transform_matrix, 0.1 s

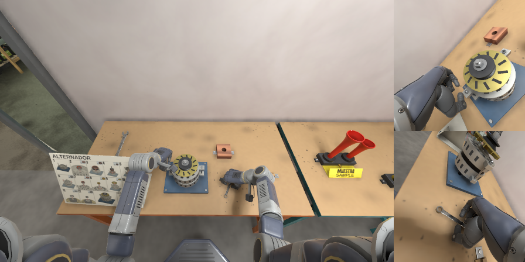R 429 -172 -3, 1 2 -100, 42 91 2, 11, tips 17 28 107, 18 66 108, 6 43 75, -10 40 66, -21 39 60. L 476 143 149, 0 0 -100, -96 27 0, 8, tips 18 -31 106, 18 -64 108, 6 -44 74, -10 -41 66, -22 -39 60. Base. Head 0 50. Camera 110 0 838, 64 0 -77, 0 -100 0
right matrix: -0.905 0.425 0.005 0.429 0.425 0.905 0.017 -0.172 0.002 0.018 -1.000 -0.003; gripper: 0.011; thumb: 0.017 0.028 0.107; index: 0.018 0.066 0.108; middle: 0.006 0.043 0.075; ring: -0.010 0.040 0.066; little: -0.021 0.039 0.060
left matrix: -0.267 -0.964 -0.002 0.476 -0.964 0.267 0.000 0.143 0.000 0.001 -1.000 0.149; gripper: 0.008; thumb: 0.018 -0.031 0.106; index: 0.018 -0.064 0.108; middle: 0.006 -0.044 0.074; ring: -0.010 -0.041 0.066; little: -0.022 -0.039 0.060
base: 0.000 0.000 0.000
head: 0.001 0.872

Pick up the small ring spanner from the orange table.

right matrix: -0.905 0.425 0.006 0.429 0.425 0.905 0.017 -0.173 0.002 0.018 -1.000 -0.004; thumb: 0.017 0.029 0.107; index: 0.017 0.065 0.108; middle: 0.006 0.043 0.074
left matrix: -0.266 -0.964 -0.002 0.476 -0.964 0.266 0.000 0.143 0.000 0.002 -1.000 0.149; index: 0.018 -0.063 0.108; ring: -0.010 -0.041 0.065; little: -0.021 -0.039 0.060
